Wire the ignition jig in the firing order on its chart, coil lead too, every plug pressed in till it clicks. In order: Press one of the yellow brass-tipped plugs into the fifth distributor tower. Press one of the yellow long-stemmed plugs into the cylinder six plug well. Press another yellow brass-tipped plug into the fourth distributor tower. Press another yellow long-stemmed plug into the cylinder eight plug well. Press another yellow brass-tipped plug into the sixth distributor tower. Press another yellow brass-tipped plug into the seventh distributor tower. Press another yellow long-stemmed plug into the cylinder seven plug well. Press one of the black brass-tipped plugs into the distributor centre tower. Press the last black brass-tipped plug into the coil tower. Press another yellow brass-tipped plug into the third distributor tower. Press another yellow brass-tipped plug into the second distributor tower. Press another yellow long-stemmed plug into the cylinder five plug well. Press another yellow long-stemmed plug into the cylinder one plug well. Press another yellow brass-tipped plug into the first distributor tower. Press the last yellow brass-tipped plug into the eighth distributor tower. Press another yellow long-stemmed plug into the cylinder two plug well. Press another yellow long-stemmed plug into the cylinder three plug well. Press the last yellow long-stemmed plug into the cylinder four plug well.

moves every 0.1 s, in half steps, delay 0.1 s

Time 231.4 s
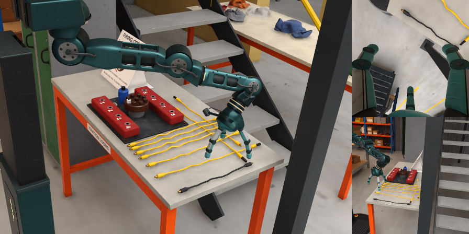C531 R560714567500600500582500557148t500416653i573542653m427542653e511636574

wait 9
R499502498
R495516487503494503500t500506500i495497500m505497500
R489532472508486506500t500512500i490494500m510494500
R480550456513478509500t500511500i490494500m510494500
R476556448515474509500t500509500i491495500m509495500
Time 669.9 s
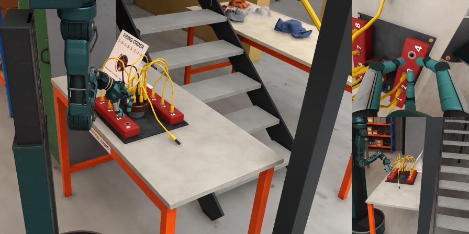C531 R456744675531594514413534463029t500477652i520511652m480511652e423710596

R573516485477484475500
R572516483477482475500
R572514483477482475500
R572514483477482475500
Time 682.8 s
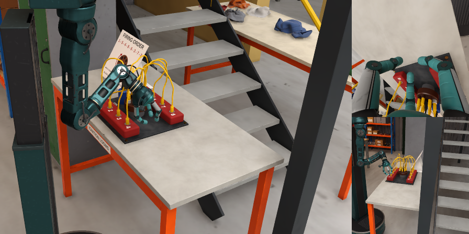C531 R486735650531594513414522546039t500472652i524514652m476514653e417710601

hold
hold
hold
hold
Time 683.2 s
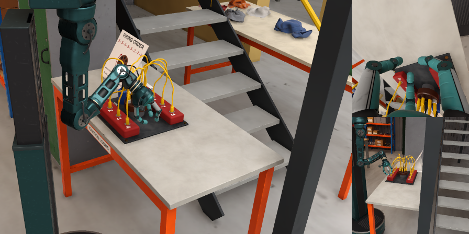C531 R486735650531594513414522546039t500472652i524514652m476514653e417710601

done
